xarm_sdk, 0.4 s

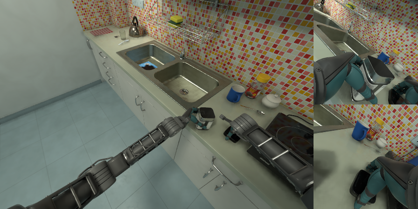R 744 -171 12, 2 -1 -100, 91 -41 2, 96, tips 15 -13 123, 21 106 124, 3 103 124, -13 107 122. L 722 7 54, 39 -82 -42, -90 -43 0, 96, tips 15 12 123, 21 -106 124, 4 -106 125, -13 -107 122. Camera 231 36 640, 59 31 -74, 46 -89 0
right.set_servo_cartesian([743.9, -170.8, 12.2, 178.8, 0.2, 65.7])
right.set_gripper_position(850)
right.move_thumb(15.0, -12.7, 122.8)
right.move_index(21.1, 105.7, 124.2)
right.move_middle(3.3, 102.6, 124.3)
right.move_ring(-12.5, 106.7, 121.6)
left.set_servo_cartesian([722.1, 6.6, 54.3, 179.9, -65.4, -64.1])
left.set_gripper_position(850)
left.move_thumb(15.0, 12.2, 123.0)
left.move_index(21.1, -105.7, 124.2)
left.move_middle(4.0, -106.2, 125.3)
left.move_ring(-12.6, -106.9, 121.5)

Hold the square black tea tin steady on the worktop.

right.set_servo_cartesian([739.8, -170.1, 0.1, 180.3, 0.2, 65.9])
right.move_thumb(14.9, -12.0, 123.1)
right.move_middle(5.1, 110.5, 126.2)
left.set_servo_cartesian([722.2, 3.8, 53.3, 179.7, -65.3, -63.9])
left.move_thumb(15.0, 11.9, 123.1)
left.move_index(21.1, -105.6, 124.2)
